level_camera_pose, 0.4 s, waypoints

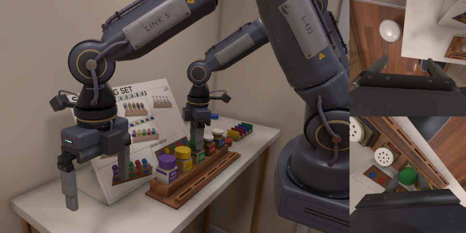R 79 327 788, 1 100 0, 23 0 -97, 50. L -127 269 429, 0 100 0, 54 0 84, 110. Base. Camera 427, 1 29 96, 100 -3 0
R520582447501600500523500403050 L468567357500600500554500584110 B500500500

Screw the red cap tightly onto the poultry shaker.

R520581447501600500522500403066
